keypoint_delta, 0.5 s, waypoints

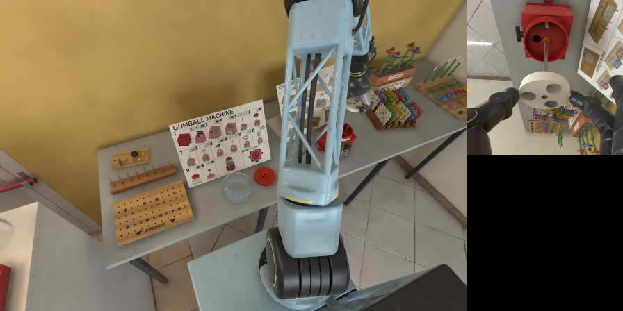R 512 632 764, 40 90 17, -38 0 93, 71, tips 0 -49 176, 30 99 175, 0 45 178, -30 99 175. Base. Camera 920, 0 80 60, 100 0 0

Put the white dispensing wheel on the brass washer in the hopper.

R500571500494500513504500486t500507500i500500500m500491499r500500500 B500500500
